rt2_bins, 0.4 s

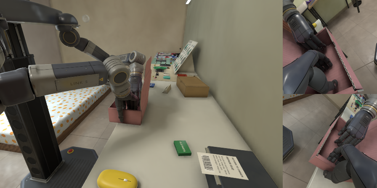R 478 -102 826, 0 -11 -99, 3 99 -11, 30, tips 15 30 125, 21 73 126, 4 77 125, -12 73 122, -27 66 109. L 480 41 818, 0 3 -100, -6 100 3, 40, tips 15 -19 124, 21 -75 125, 4 -74 125, -12 -75 121, -28 -77 109. Base. Camera 636 -590 1149, -15 91 -39, 99 17 1

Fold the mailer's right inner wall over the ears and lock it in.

0 128 128 128 131 128 128 254 130 147 119 128 116 124 128 121 126 128 125 127 128 129 128 128 128 128 128 128 128 146 128 128 128 128 128 128 128 128 128 128 128 128 128 128 128 128 128 128
